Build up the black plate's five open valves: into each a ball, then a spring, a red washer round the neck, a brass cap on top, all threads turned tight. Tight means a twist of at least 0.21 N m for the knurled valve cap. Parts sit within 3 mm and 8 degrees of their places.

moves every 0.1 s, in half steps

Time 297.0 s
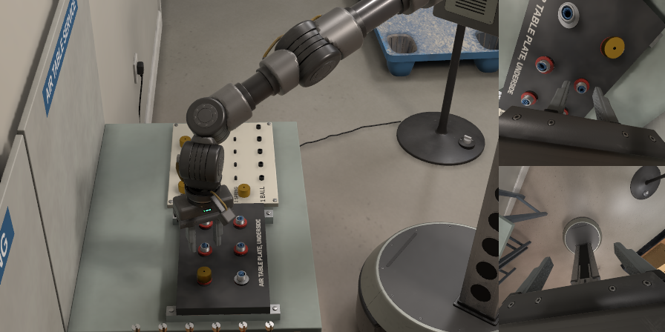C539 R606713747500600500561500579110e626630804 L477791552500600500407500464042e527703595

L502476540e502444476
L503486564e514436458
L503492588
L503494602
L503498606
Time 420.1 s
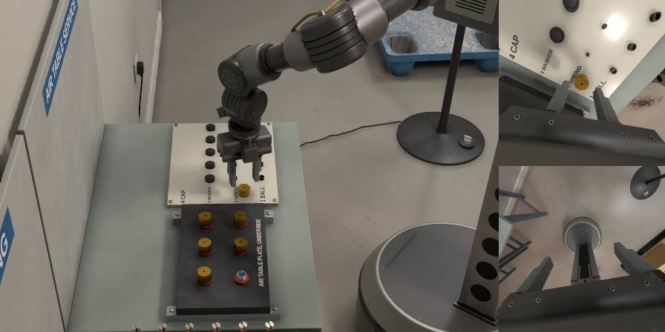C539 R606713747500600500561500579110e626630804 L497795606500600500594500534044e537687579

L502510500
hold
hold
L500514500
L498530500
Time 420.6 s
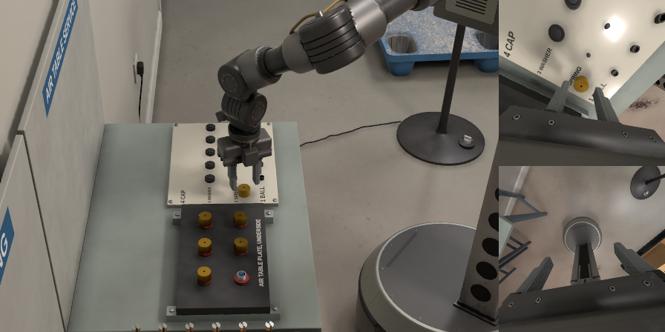C539 R606713747500600500561500579110e626630804 L497798606501600500594499535044e537688579

L500530500
L500522500
L500512500
hold
hold
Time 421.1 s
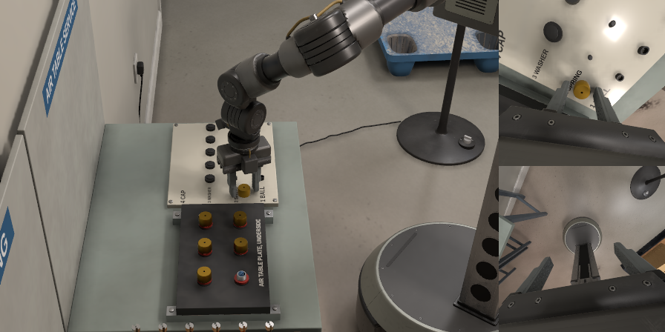C539 R606713747500600500561500579110e626630804 L497802606501600500594499535044e535691581

hold
L500498500500498500477
hold
hold
hold
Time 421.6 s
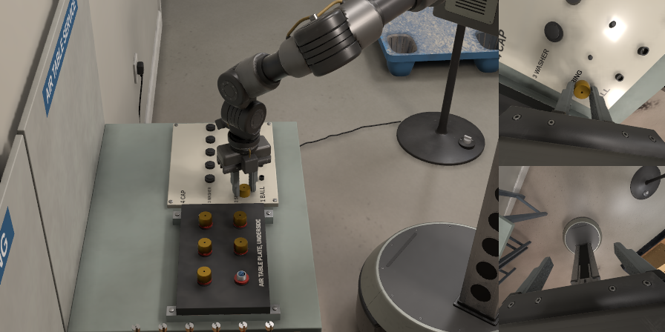C539 R606713747500600500561500579110e626630804 L497802606501600500593499536028e535691581

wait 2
L500498500500500500491
L500486500500494500500
L500468498500484502500
L500446492500466500500
L500432484500450500500
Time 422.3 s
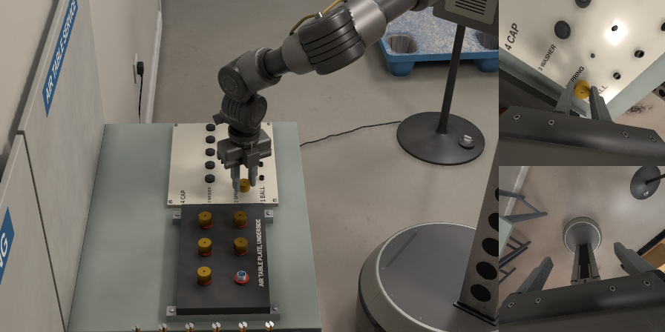C539 R606713747500600500561500579110e626630804 L497796605500600500588500547028e537688579

L500440466500440500500
L501458450500436500500
L497478426500434500500
L497492408500434498500
L497498398500434500500
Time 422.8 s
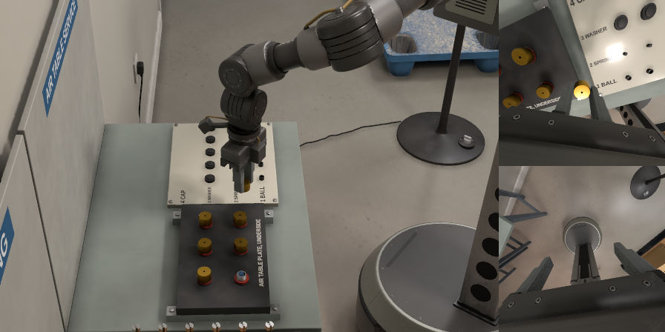C539 R606713747500600500561500579110e626630804 L497786589500600500547499588028e544682572

Re500500500 L497498396500434500500e522498482
L499498392498434500500
L497498396498434500500
L497500392498434500500
L495500394500434500500
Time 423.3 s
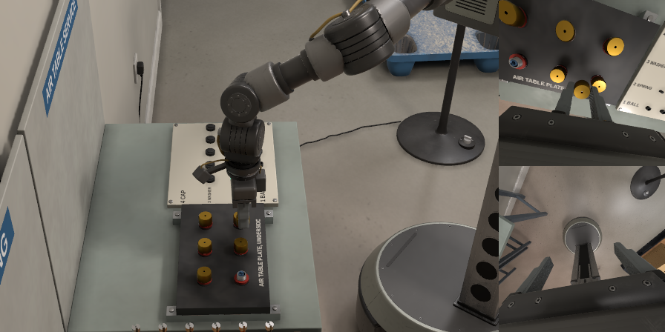C539 R606713747500600500561500579110e626630804 L496786561501600500488500599028e547682570

L497500396500434500500
L499502398498434500500
L497502410498436502500
L497504424498440502500
L497508448498456500500
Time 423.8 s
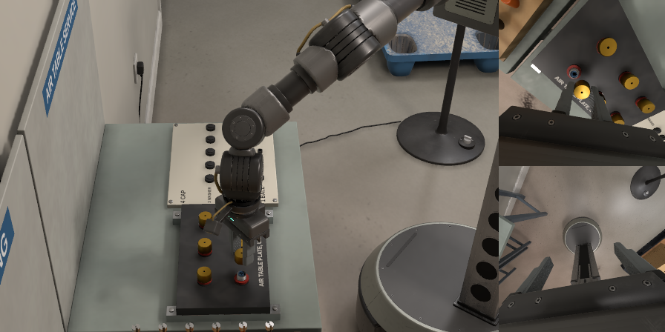C539 R606713747500600500561500579110e626630804 L496787537500600501435499576028e541688575

L500512468498472500500
hold
L502502496500496500500
hold
hold
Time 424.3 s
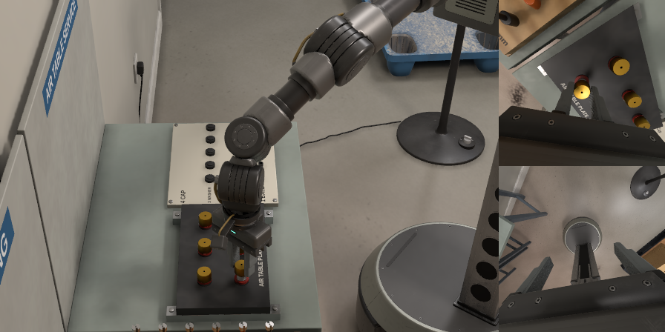C539 R606713747500600500561500579110e626630804 L496788532500600500426500567028e540692577

L498506500
L498512500
L500514500
L500512500
L500510500
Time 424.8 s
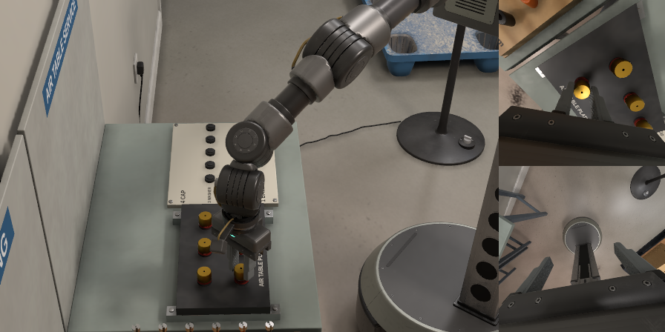C539 R606713747500600500561500579110e626630804 L495791532501600500426500567028e540694577

L500506500500504502500
L500504502500522500500
L500504502500548500500
L500504500500578500500
L500504500500602500500
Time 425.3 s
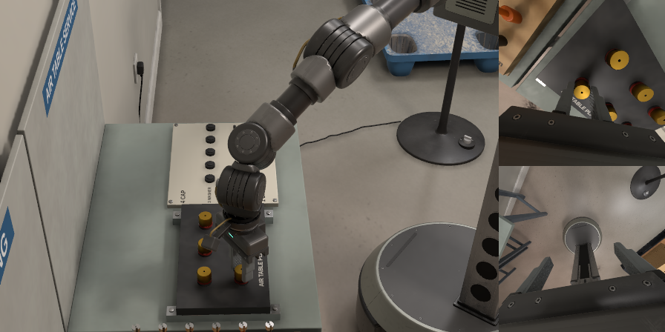C539 R606713747500600500561500579110e626630804 L495792532500600500451500587028e540694577

L500502500500614500500
L500502500500616500500
L500504500500616500500
L500502500500616500500
L500502502500618500500e500510502
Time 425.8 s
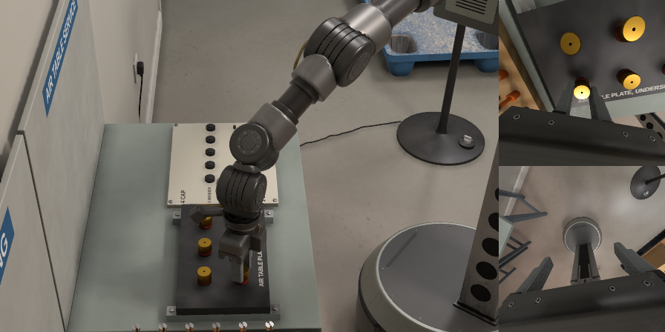C539 R606713747500600500561500579110e626630804 L495792532500600500550500586028e540693577

L500502502500614500500
L500504502500618500500
L500502502500618500500
L500502502500616500500
L500502502500614500500
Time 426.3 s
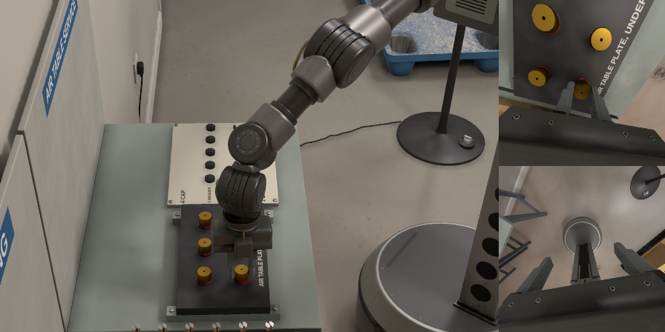C539 R606713747500600500561500579110e626630804 L495792532500600500600500500028e540694577

L500502502500614500500
L500502502500614500500
L500502502500614500500e500508502
L500502502500614500500
L500504500500616500500
